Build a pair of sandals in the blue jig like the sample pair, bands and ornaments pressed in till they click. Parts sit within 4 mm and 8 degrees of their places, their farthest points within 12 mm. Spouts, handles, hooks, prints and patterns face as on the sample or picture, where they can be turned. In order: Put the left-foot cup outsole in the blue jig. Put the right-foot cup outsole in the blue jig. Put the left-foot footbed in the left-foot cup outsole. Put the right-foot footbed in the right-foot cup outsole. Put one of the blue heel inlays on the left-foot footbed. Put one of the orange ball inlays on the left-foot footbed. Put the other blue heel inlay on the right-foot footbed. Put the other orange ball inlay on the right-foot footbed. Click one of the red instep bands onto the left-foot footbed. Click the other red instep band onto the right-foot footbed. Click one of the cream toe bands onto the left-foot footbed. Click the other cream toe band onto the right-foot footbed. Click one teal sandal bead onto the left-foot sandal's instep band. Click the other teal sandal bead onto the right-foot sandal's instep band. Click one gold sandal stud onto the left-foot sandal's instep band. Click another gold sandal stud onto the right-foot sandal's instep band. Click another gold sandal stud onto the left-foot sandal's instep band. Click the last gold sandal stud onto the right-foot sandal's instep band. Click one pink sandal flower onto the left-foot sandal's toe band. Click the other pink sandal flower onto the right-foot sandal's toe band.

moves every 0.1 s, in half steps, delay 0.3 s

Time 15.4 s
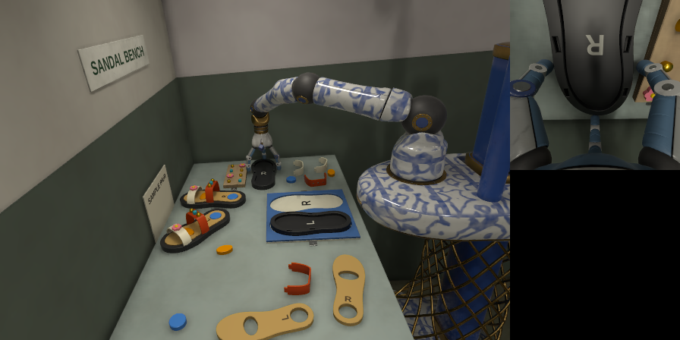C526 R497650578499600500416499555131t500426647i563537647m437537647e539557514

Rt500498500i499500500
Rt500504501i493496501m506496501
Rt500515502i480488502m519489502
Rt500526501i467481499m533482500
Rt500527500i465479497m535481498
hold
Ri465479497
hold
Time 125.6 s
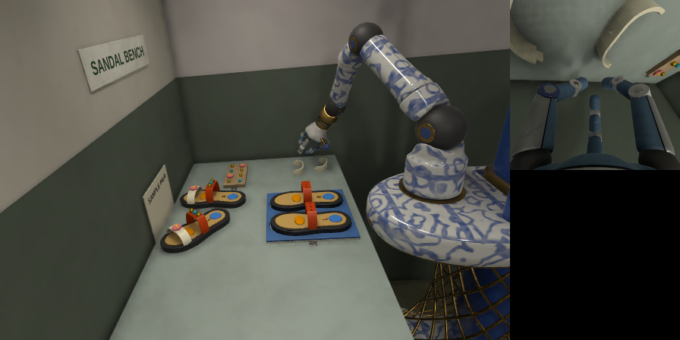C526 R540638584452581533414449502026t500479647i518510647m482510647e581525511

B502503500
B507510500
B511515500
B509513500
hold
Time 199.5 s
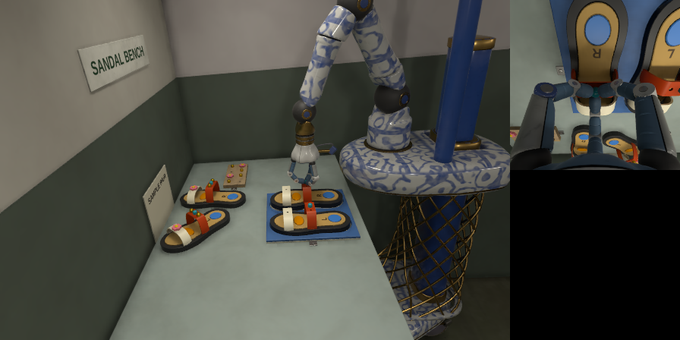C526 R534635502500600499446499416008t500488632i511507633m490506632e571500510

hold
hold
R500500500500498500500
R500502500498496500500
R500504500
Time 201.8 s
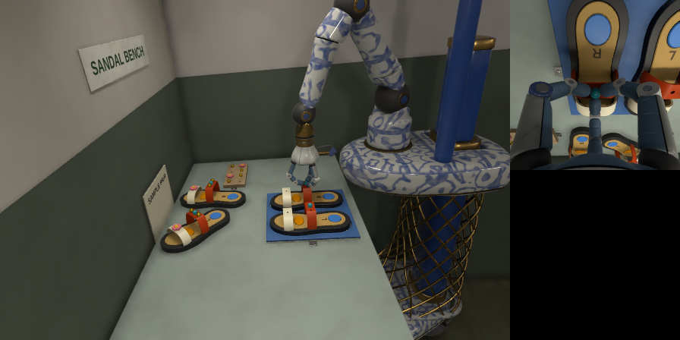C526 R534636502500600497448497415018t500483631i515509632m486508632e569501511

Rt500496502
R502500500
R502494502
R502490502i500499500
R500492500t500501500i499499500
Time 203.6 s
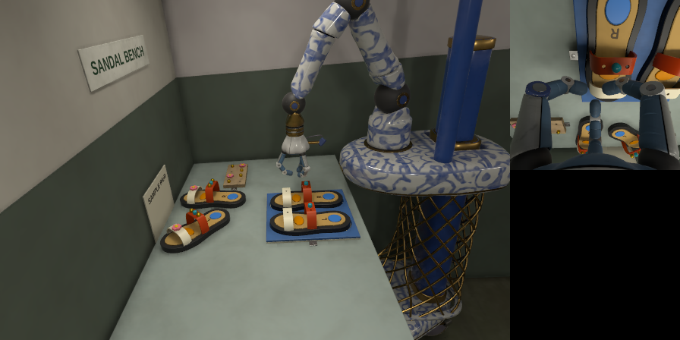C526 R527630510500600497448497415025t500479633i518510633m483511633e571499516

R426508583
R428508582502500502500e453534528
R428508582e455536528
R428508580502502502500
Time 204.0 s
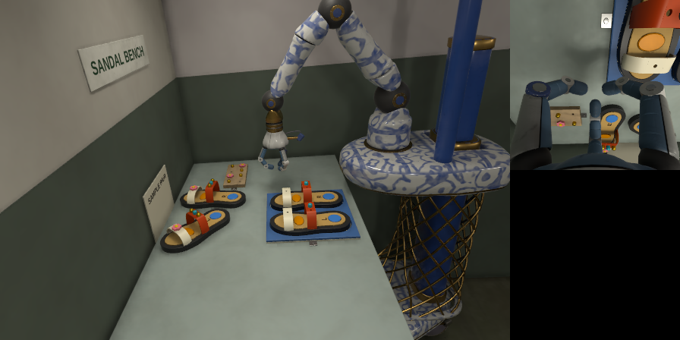C526 R511631528500600497447498415025t500480633i517510633m483511633e560505523

R428508580
R428508580
R428508580
R428508582
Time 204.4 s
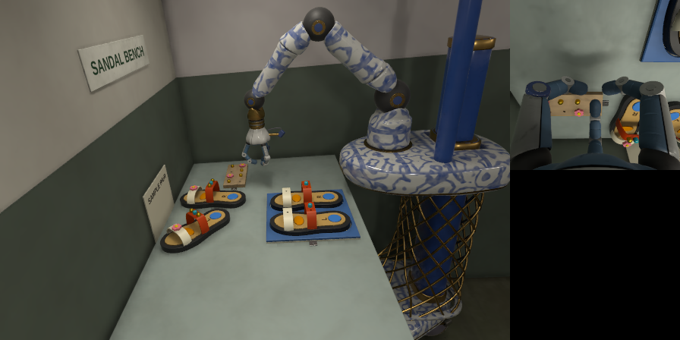C526 R493633548500600498447499415025t500480633i517510633m483511633e550513530

R428508582502502502500
R428512580
R430516576
R444526560
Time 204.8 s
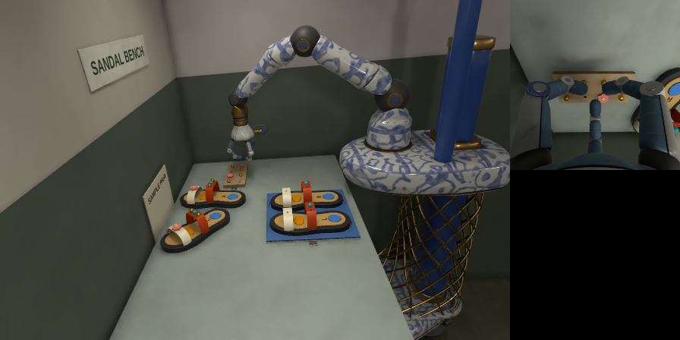C526 R477635566500600498446499416025t500480633i517510633m483511633e541525540

R461530542503500504500
R481520521
hold
hold
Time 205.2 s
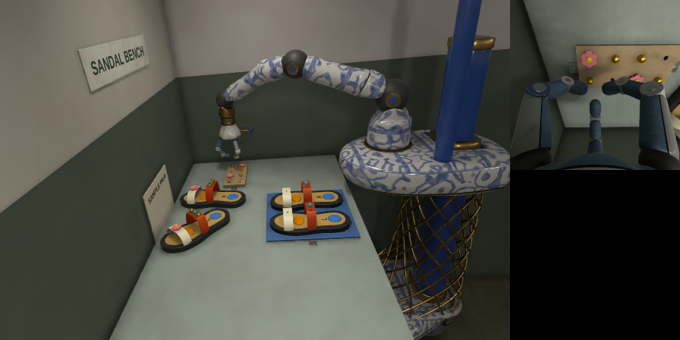C526 R464639581500600499446499416025t500480633i517510633m483511633e533544550

R500500498
hold
hold
R500512500
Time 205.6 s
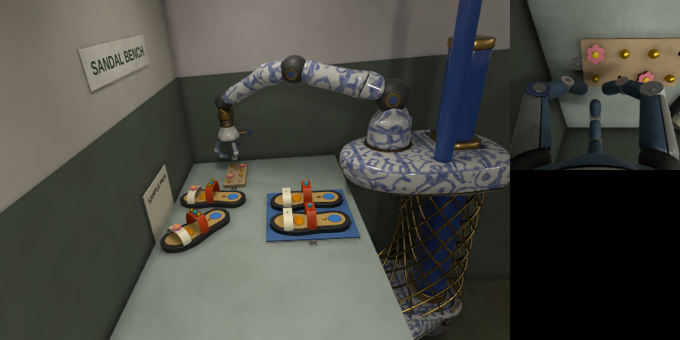C526 R463641582499600500446499416025t500480633i517510633m483511633e532548552

R500528500
R500542500
R500546498t500502500i498499500m502498500
R500534498500500500500t500501499i497499498m502498498
R500518500t500501500i498499500m501499500
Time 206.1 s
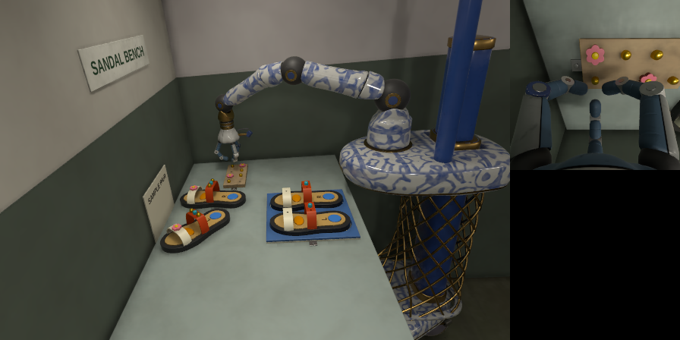C526 R463643582499600500446499416025t500480633i517510633m483511633e532550552

Rt500501499i498499499m502499499
Rt500503499i496497498m505497498
Rt500504501i498499501m503499501
Rt500504501i497498501m503498501
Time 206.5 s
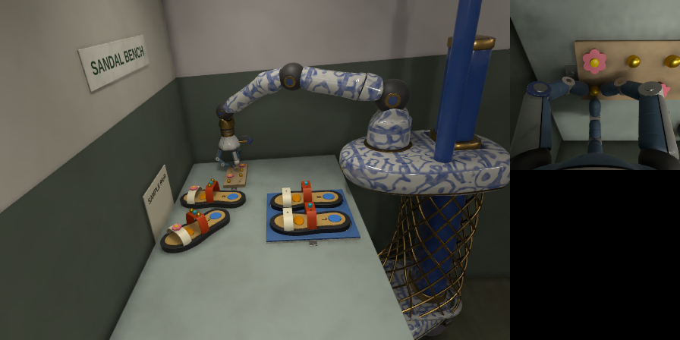C526 R463651582499600500446499416021t500481632i515509632m484509632e531555553

Rt500504501i497498502m503498502
Rt500504500i496498500m504498500
Rt500500499i499500500m501500500
Rt500502498i497498497m503498497
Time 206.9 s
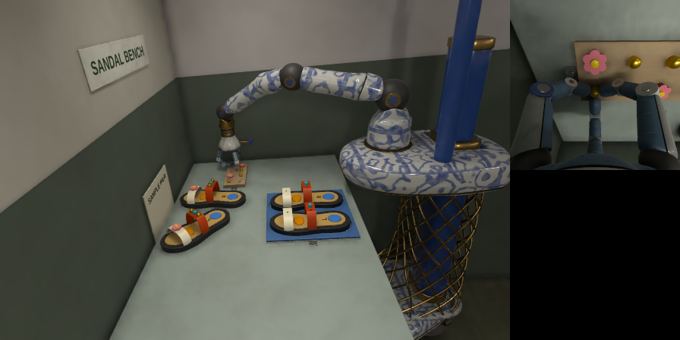C526 R463652582499600500446499416014t500485633i513507632m487507632e531555553

Rt500504497i494496495m506496495
Rt500506497i492495494m508495494
Rt500505497
Ri493496495m507496495
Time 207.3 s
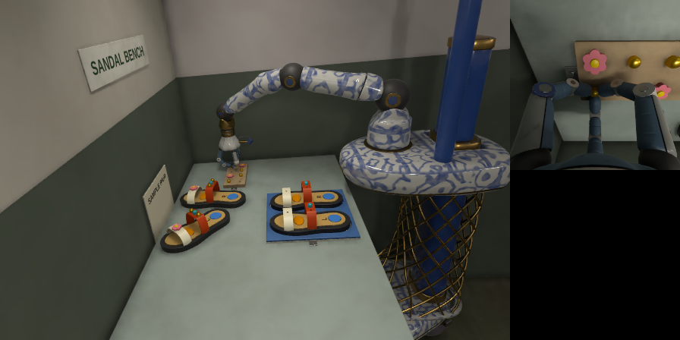C526 R463651582499600500446499416011t500486633i511507633m489507633e531555553

hold
hold
R500488500
R501474496
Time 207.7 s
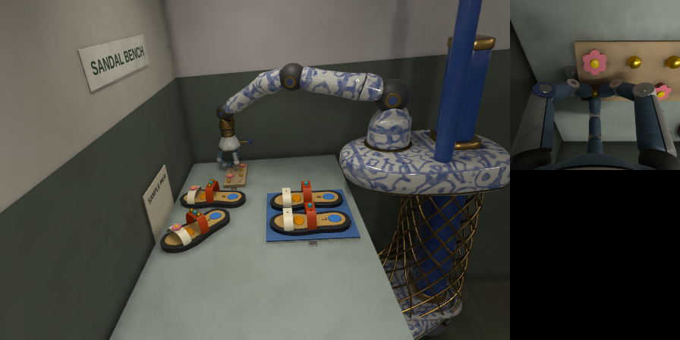C526 R463652582499600500446499416009t500487632i510506632m490506632e531555553

R511464480500502500500
R523458459500506500500
R538464436500508500500e515420449
R550472419500510498500
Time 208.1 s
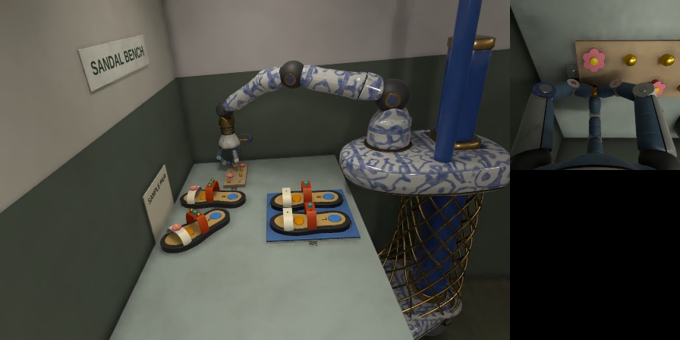C526 R463648581499600500446499416009t500487632i510506632m490506632e531553552

R554480410500512498500
R554484408500512498500
R554486408500510498500
R554486408498510498500
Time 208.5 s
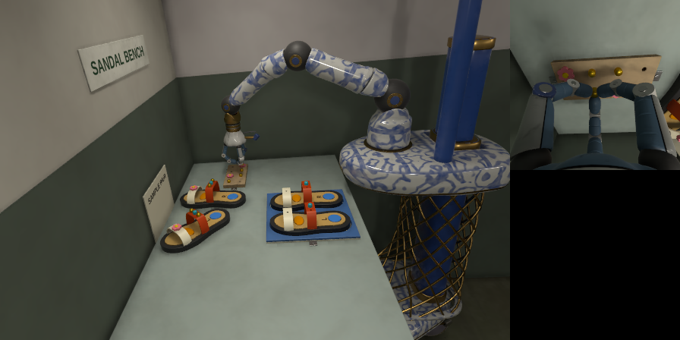C526 R472641566499600500440499420009t500487632i510506632m490506632e535536542

R552486408498512498500
R552486408500512498500
R552488408500510498500
R554488408500510498500
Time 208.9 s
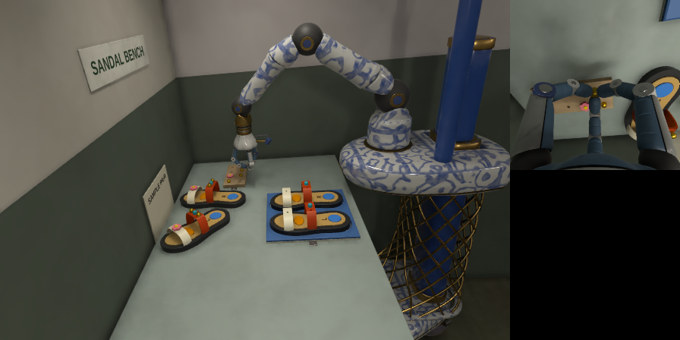C526 R483638547499600500434499425009t500487632i510506632m490506632e541523531

R554488408500512498500
R552486408500512498500e539474444
R552486408498510498500e541476446
R552488408498510500500e542478452
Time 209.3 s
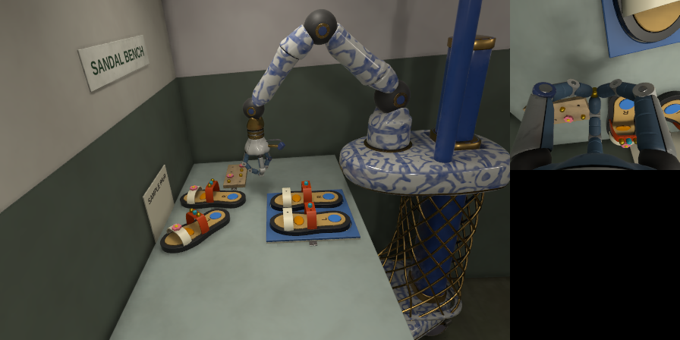C526 R495636526499600500428500431009t500487632i510506632m490506632e549514519

R552488408500512500500e543480456
R552486408500512498500e543484458
R552486408500510498500
R552488408500510498500
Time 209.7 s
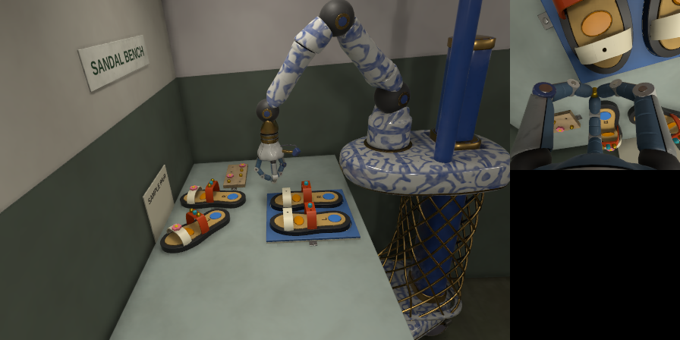C526 R507633506499600500422499437009t500487632i510506632m490506632e558509508

R554488408498510498500
R552488408498510500500
R552490410500512500500
R551496412500510498500
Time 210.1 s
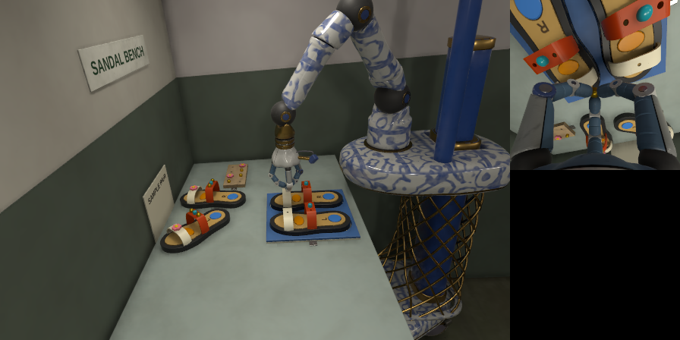C526 R519630486500600500417500444009t500487632i510506632m490506632e568505498

R539508428500508498500
R528520450498506500500
R515516474498504500500
hold
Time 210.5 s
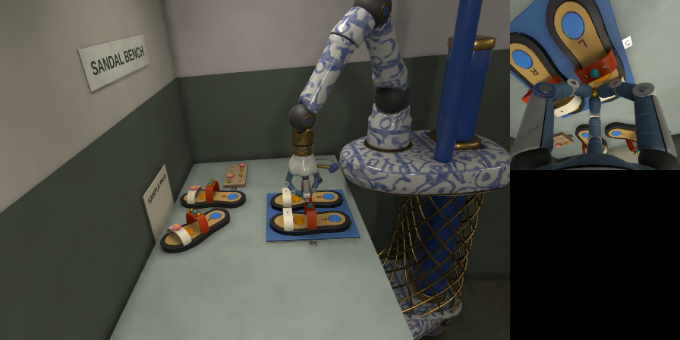C526 R529629469500600500413500450009t500487632i510506632m490506632e577504491

hold
hold
hold
R500506500500498500500
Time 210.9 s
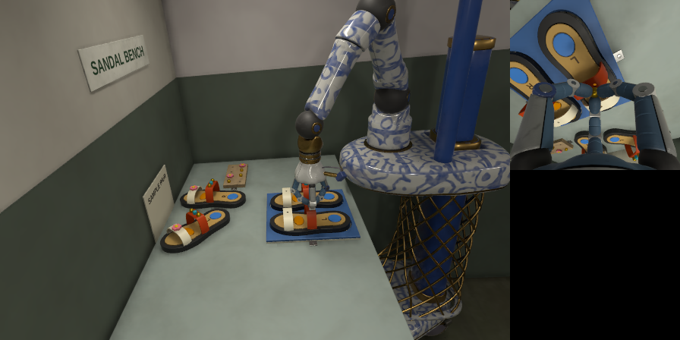C526 R533632462500600500412500453009t500487632i510506632m490506632e578506487

R500512500
R498516500i494495495
R500514502
R500508502
hold
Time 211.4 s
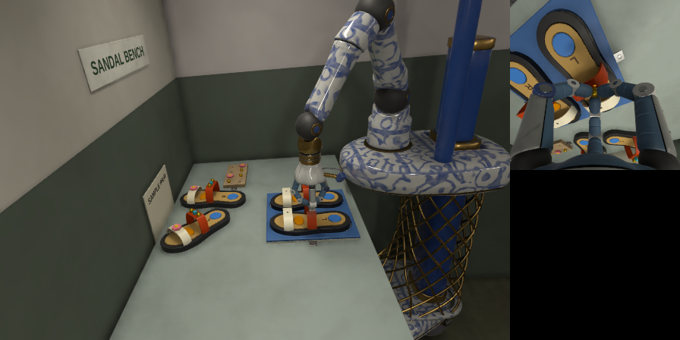C526 R533633462500600500412500452009t500487632i510506632m490506632e577507486

hold
R500510500t500506496i492494494m509495494
R500520500t500511493i486491488m514492488
R500522500t500513491i483490485m517491485
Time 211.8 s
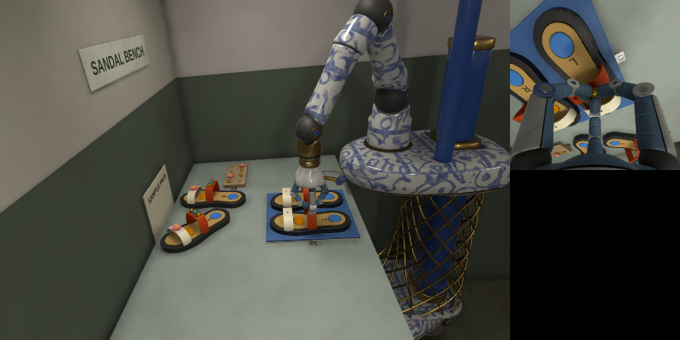C526 R532635462500600500412500452009t500487632i511506632m490506632e576508486

R500526502m517490485
R500528502m517490486
R500524502t500510495i486492491m513492491
R500510500t500503499i495497498m505497498
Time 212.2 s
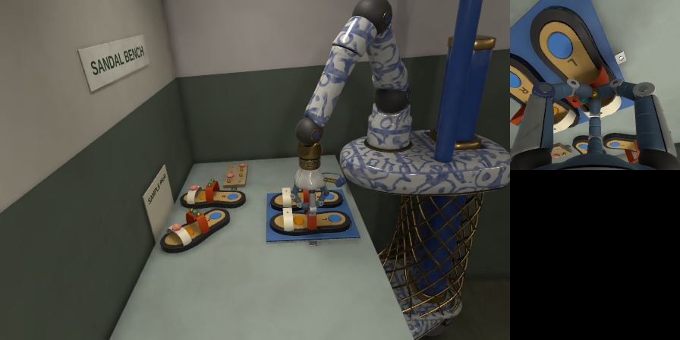C526 R532636462500600499412500452009t500487631i511506631m490506631e575509485

R500498500t500500501i500500501m500500502
R500494500t500499500i501500500m499501501
Rt500498500i502501500m498501500
R500496500t500497500i502501500m498501500
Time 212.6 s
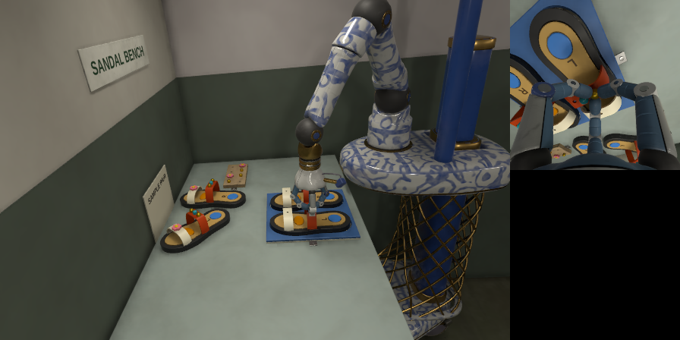C526 R532637462500600499412500452009t500487630i511506631m490506630e575509485

R500494500t500495501i505503500m495503500
R500490502i505503501m495503501
R500488502t500497501m495502501
R500492500t500498501m497501501
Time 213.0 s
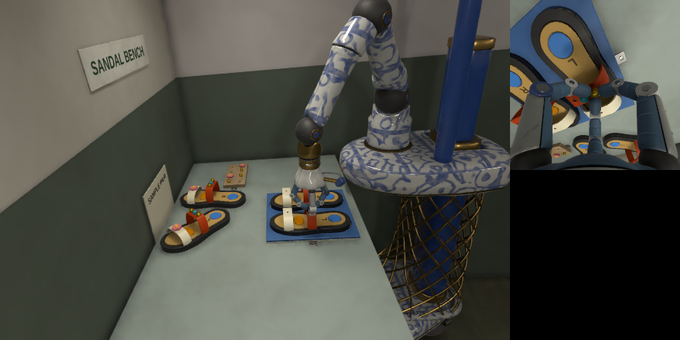C526 R532636462500600500412500452013t500485631i513507631m488507631e576508485

Ri501501501
Rm499501501
hold
R499496504
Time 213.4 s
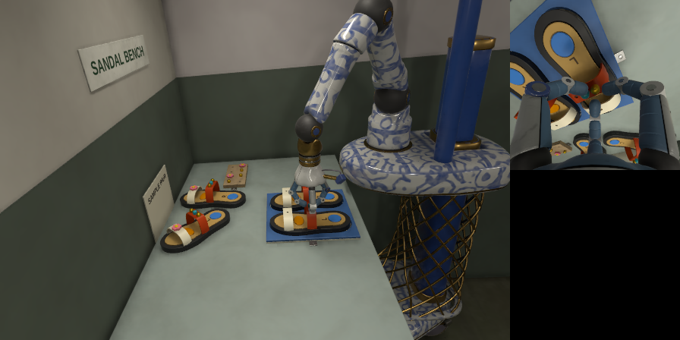C526 R532634463500600500412500452024t500480632i517510632m483510632e577507486

R484484518
R469474538e496490519
R450480561
R434494580
R427504589
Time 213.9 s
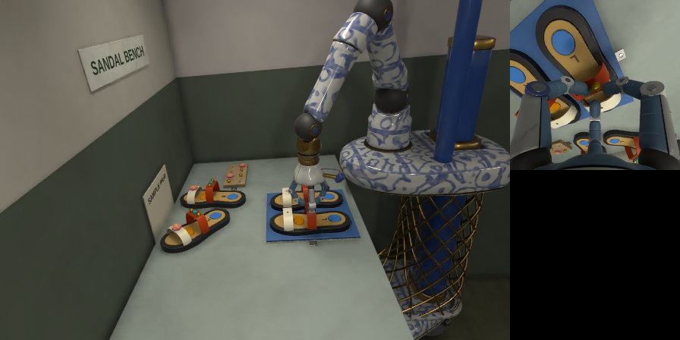C526 R531633464500600500412500452026t500479632i518510632m482510633e576507487

R427508589
R429508586
R429508586500502500500
R427508589
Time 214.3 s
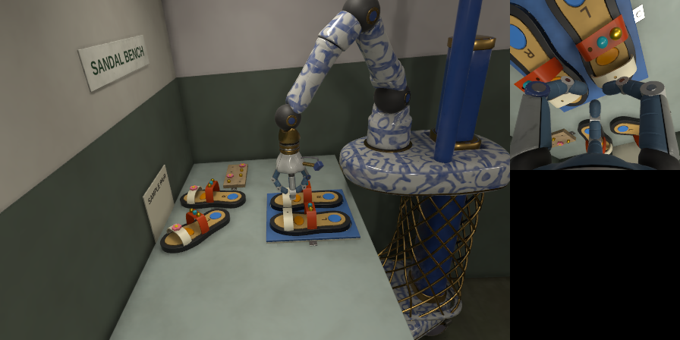C526 R518631480501600499412500452026t500479632i518510632m482511633e569507494

R427508589
R429508586
R429508586502502502500
R427508587e454538532
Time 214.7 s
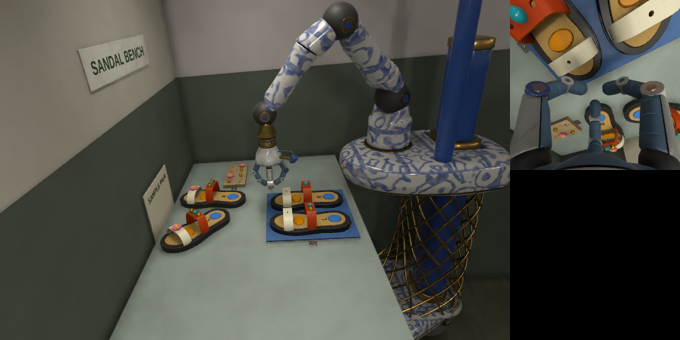C526 R504632496501600499412500453026t500479632i518510632m482511633e558511502

R427508587e454542536
R427508587e455546542
R429508586
R431512584
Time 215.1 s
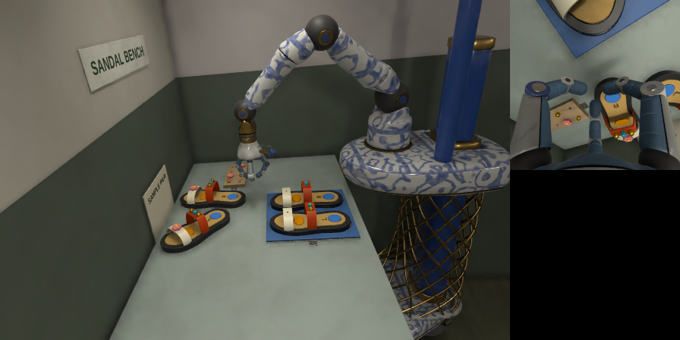C526 R488634515501600500411501453026t500479632i518510632m482511633e547519510

R432516582
R444526566
R460532546
R481520521
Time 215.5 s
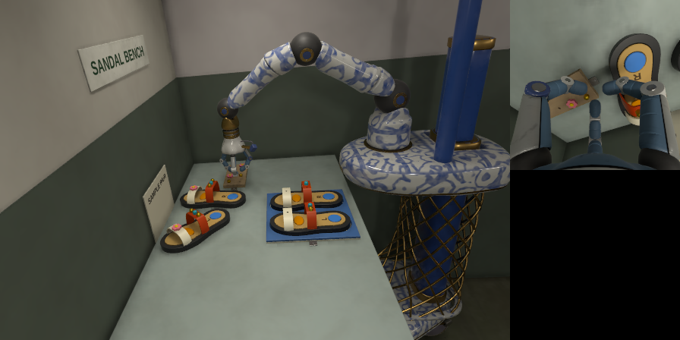C526 R470636536501600500411501454026t500479632i518510632m482511633e537530521

R495506507
hold
hold
R500512498500502502500
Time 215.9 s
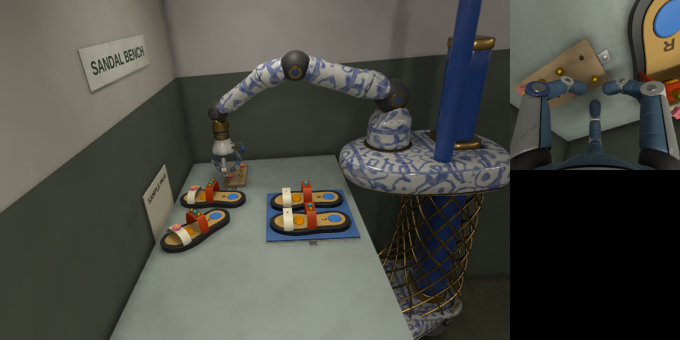C526 R461641547501600500411501454026t500479632i518510632m482511633e531542528

R502526500
R502540500
R500546500t500503500i498499500m502498500
R500536500t500502500i498499499m503498499
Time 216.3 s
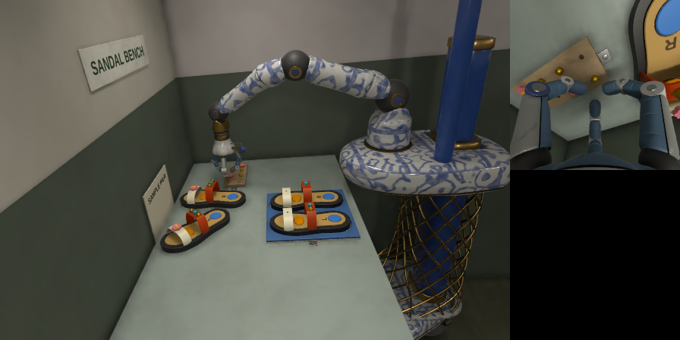C526 R461642547500600500411500454026t500479632i518510632m482511633e531542528

R500516500t500502500i498499500m502499500
R500506500t500501499i498499499m502499499
Rt500504498i495497497m505497497
Rt500501500i499499500m501499500
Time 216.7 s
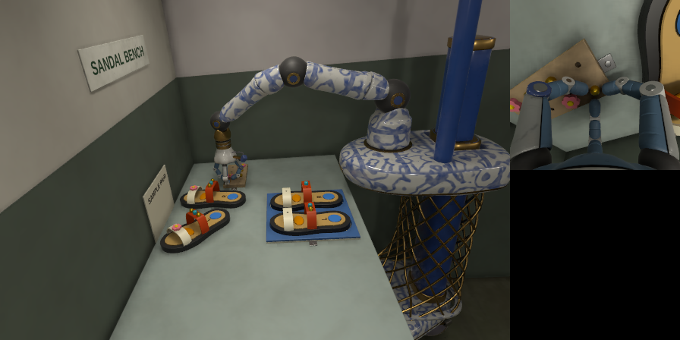C526 R461651547500600500411500455022t500481632i517510632m483509633e529547529

R502498500t500502500i497498499m503498499
Rt500502502i498499502m502499502
Rt500504501m503499501
Rt500504500i497498501m503499501
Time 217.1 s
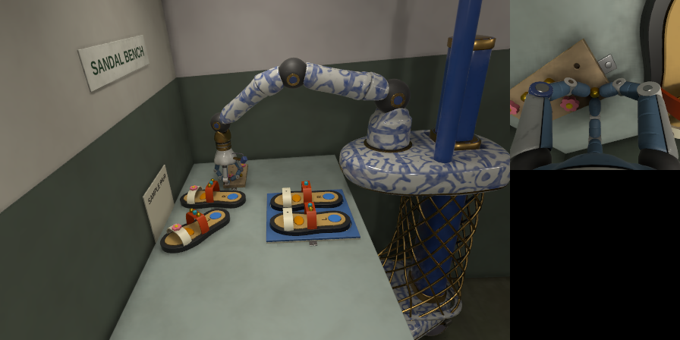C526 R461652547499600500411499455015t500484631i513508631m487507631e529547529

Rt500505500i500500501m500500501
Rt500501498i498499498m502498498
Rt500503497i495497496m506496496
Rt500504496i492495494m508495494
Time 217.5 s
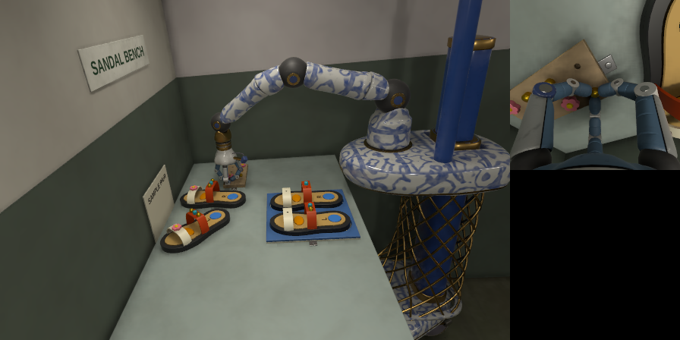C526 R462652547499600500411499455011t500486633i512507632m489507633e529547529

hold
hold
R500488498
R501474496500500502500
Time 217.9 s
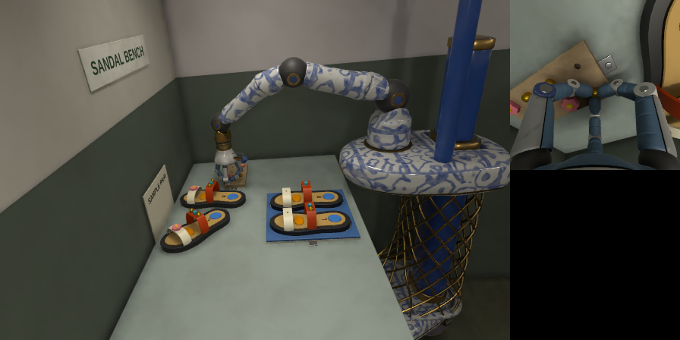C526 R462652547499600500411499455009t500487632i511506632m490506632e529547529

R517462488
R537458475
R559460460
R574468450e541426458
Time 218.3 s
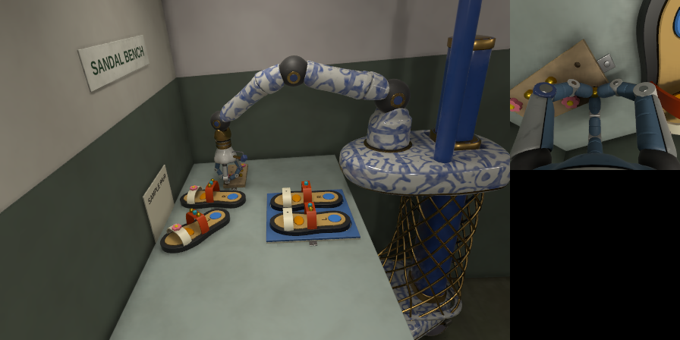C526 R462649547499600500411499455009t500487632i511506631m490506632e530545528

R581474445
R583478442
R585480442
R585482442
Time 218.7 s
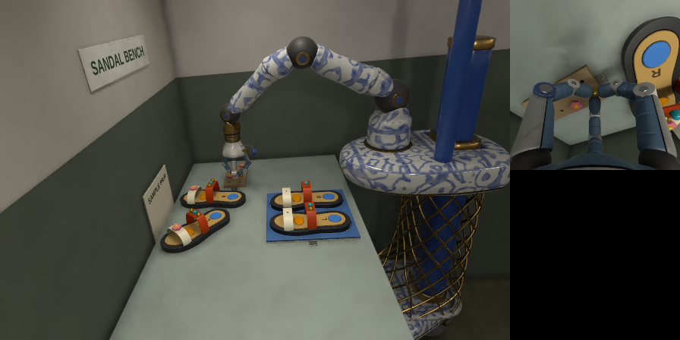C526 R471642540498600500411498454009t500487632i511506631m490506632e537530522

R585482440
R585482440
R583482442
R583482442
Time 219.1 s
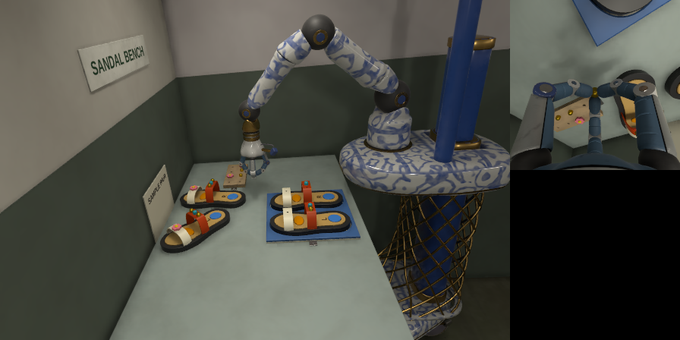C526 R489637528498600500411498454009t500487632i511506631m490506632e548516514

R583482440
R583482440
R581484443
R579490445
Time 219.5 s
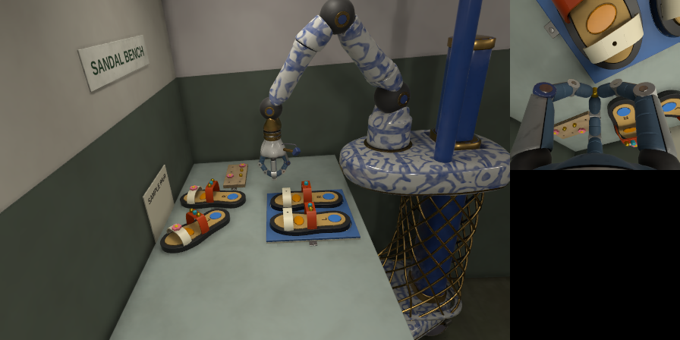C526 R510633514498600500411498454009t500487632i511506631m490506632e561506509

R565504455
R546516468499498496500
R522514485
hold
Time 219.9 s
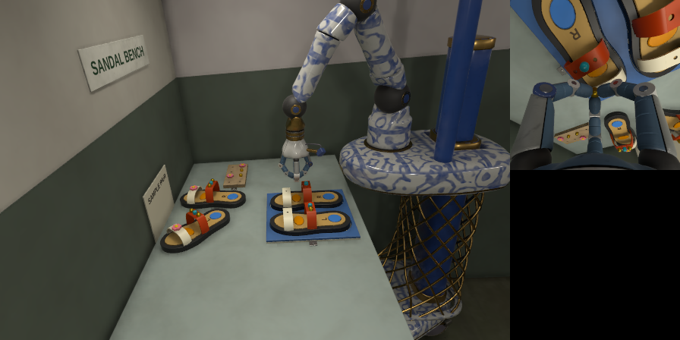C526 R527630501498600500411498454009t500487632i511506631m490506632e574500505

R500500500
hold
hold
hold
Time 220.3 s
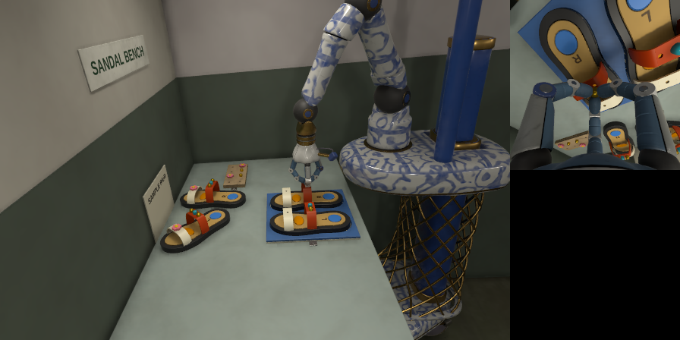C526 R534632497500600500411500454009t500487632i511506631m490506632e575500503

R500504500
R500508500
R500512500
R500512502
R500508502
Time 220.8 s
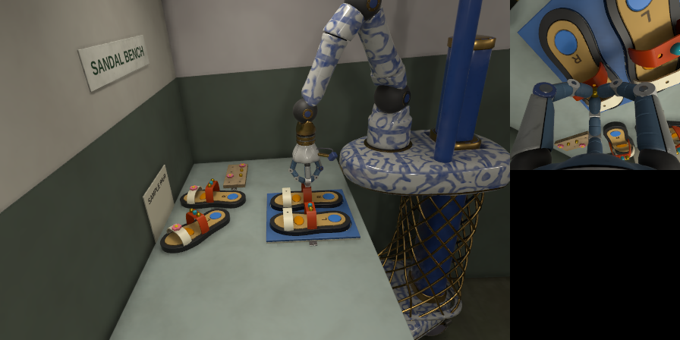C526 R534633497500600500411500454009t500487632i511506631m490506632e575500503

Re501502494
hold
hold
R500508500t500506497i491496494m510496493
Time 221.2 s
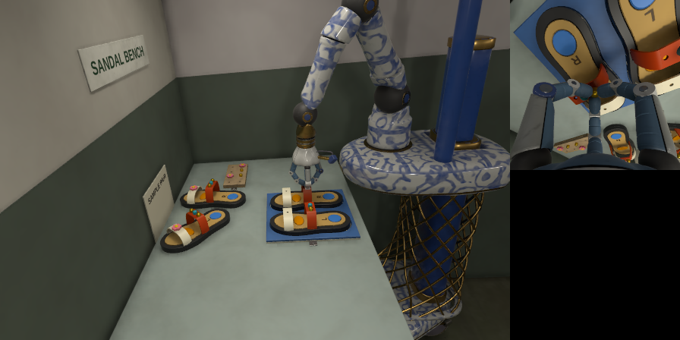C526 R534635497500600500411500454009t500487632i511506631m490506632e573501503

R500518500t500510494i486493489m515493488
R500524500t500512492i483491486m517491485
R500528500t500513491
R500528498m517490487
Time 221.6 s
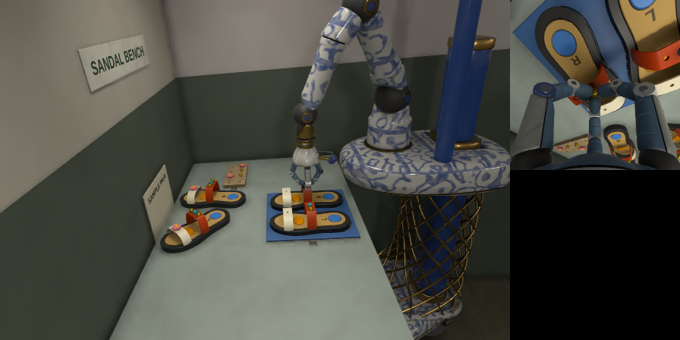C526 R534636497500600500411500454009t500487632i511506631m490506632e572502502

R500524498t500510495i487492492m513492492
R500510498t500504499i495497498m505497498
R500498500t500500501i500500501m500500501
R500494500t500499500i501501500m499501500
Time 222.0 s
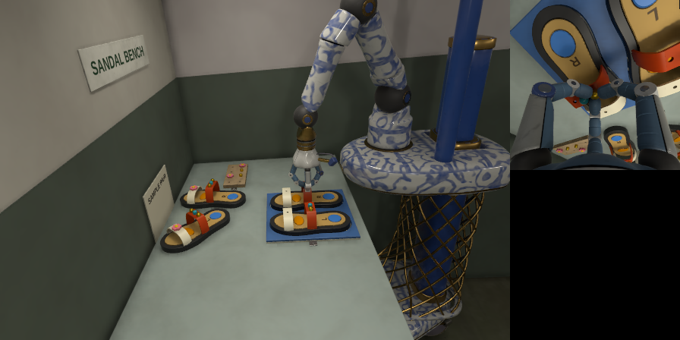C526 R534637497499600500411499454010t500487630i511506629m489506629e571502502

Rt500498500i502501500m498501500
R500496500t500497500i502501500m498501500
R500494500t500496500i503502500m497502500
R500490500i503502501m497502501
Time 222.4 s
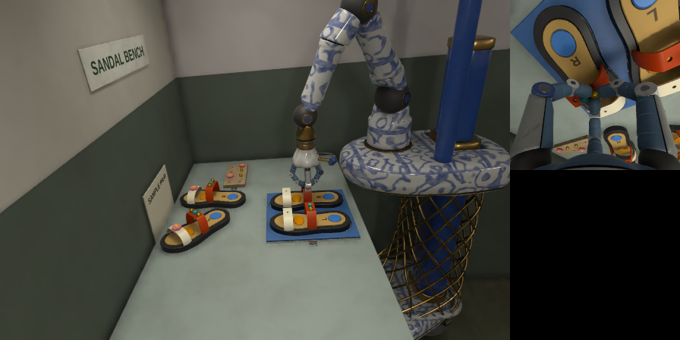C526 R534636497500600500411500453010t500486631i511506630m489506630e572502502

R500488500t500497501i503502502m496502502
R500492500t500497502i503502502m497502502
hold
Ri502501501
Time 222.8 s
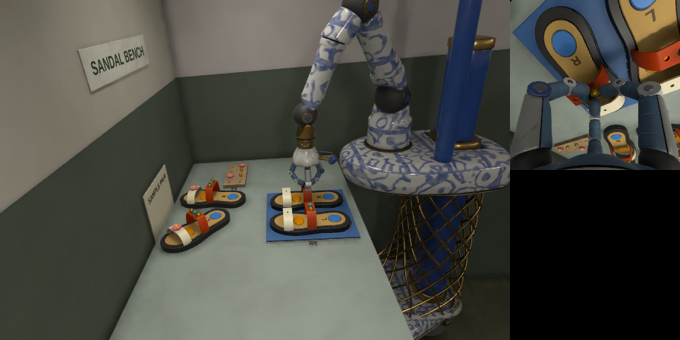C526 R534635497500600500411500454018t500482631i514508630m485508630e573501502

Rm499501500
R496496503500502500500
R482484517500506500500
R465476537500508500500
R444484560500514500500
